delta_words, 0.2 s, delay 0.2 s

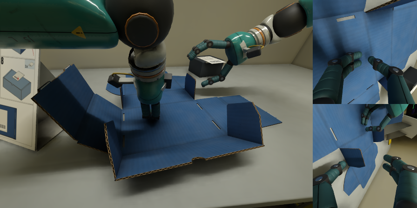R 138 126 375, -84 54 3, -54 -84 3, 89, tips 0 -54 145, 12 51 147, -12 51 147. L -7 199 276, 4 88 47, 8 -47 88, 14, tips 0 16 145, 12 -15 147, -12 -15 146. Base. Head -7 35. Camera 1043, 0 57 82, 100 0 0

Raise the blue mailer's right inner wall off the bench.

R right 98 down 16 near 44 ccw 4 tipright 1 close 1t500502500i500500500m500500500 L down 12 near 2 tipnear 1 open 18t500500500i500483504m500483504 B500500500
